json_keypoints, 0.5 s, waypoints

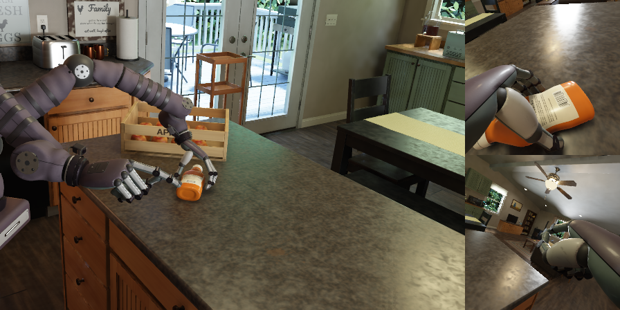R 649 -116 266, 68 18 -71, 73 -16 66, 0, tips 35 88 105, 29 118 140, 5 32 67, -9 30 61, -22 31 56. L 638 465 29, -3 -43 -90, -100 -3 4, 91, tips 15 11 140, 21 -95 141, 4 -95 140, -13 -96 136, -28 -98 121. Camera 887 -997 766, -7 92 -39, 99 12 9
{"right": {"points": [566.5, -137.5, 350.6, 641.2, -114.8, 259.0, 655.8, -118.1, 272.2], "thumb": [34.8, 88.3, 105.1], "index": [29.2, 117.6, 140.4], "middle": [5.1, 31.5, 67.0], "ring": [-8.8, 29.6, 61.2], "little": [-21.6, 30.5, 56.2]}, "left": {"points": [641.6, 515.8, 137.8, 582.8, 463.0, 31.8, 693.8, 466.2, 26.9], "thumb": [15.2, 10.9, 139.7], "index": [21.0, -95.2, 140.8], "middle": [3.9, -95.4, 140.3], "ring": [-12.6, -96.0, 136.0], "little": [-27.7, -98.5, 120.8]}}

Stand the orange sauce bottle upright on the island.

{"right": {"points": [566.6, -137.5, 350.7, 641.4, -114.7, 259.0, 656.0, -118.0, 272.3], "thumb": [34.9, 88.1, 105.0], "index": [29.9, 117.1, 140.6], "middle": [5.1, 31.6, 67.0], "ring": [-8.7, 29.9, 61.3], "little": [-21.4, 30.2, 56.1]}, "left": {"points": [641.6, 515.9, 138.1, 592.1, 463.4, 31.6, 684.5, 466.1, 27.5], "thumb": [15.2, 1.3, 139.7], "index": [20.9, -85.3, 140.8], "middle": [3.9, -84.9, 140.3], "ring": [-12.5, -85.5, 136.0], "little": [-27.6, -90.0, 120.8]}}
